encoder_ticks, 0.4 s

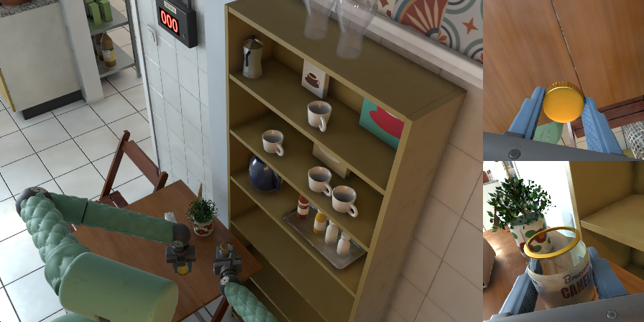R joints 52 -11 -104 60 -56 -24 -60, 684 529 854, 50 85 -18, 86 -50 1, 51. L joints -10 79 -23 120 62 -69 94, 478 529 890, 0 0 -100, 84 -54 0, 43. Torso joints 876. Camera -52 -541 2543, 45 59 -68, 80 -60 1
2640,1920,869,2730,1409,1773,1367,51,1936,2943,1792,3415,2751,1263,3117,43,876

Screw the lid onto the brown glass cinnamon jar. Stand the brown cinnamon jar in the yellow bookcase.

2657,1928,864,2764,1462,1759,1326,41,1959,2965,1840,3438,2810,1210,3304,33,876
